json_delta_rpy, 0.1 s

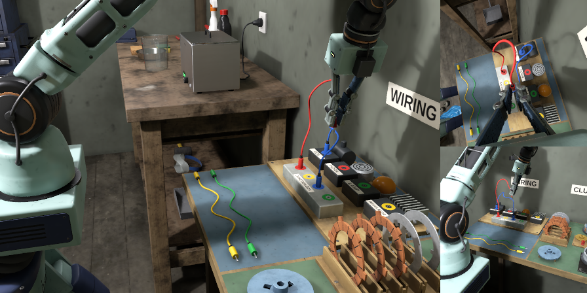R 641 59 198, -2 31 -95, 100 0 -2, 11. Base. Camera 190 -764 516, 21 90 -39, 97 -23 -1

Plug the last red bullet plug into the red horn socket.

{"arm": {"position": {"x": 16.4, "y": 9.9, "z": -8.2}, "rotation": {"roll": 3.8, "pitch": 0.2, "yaw": 0.2}, "grip": 0.00}}
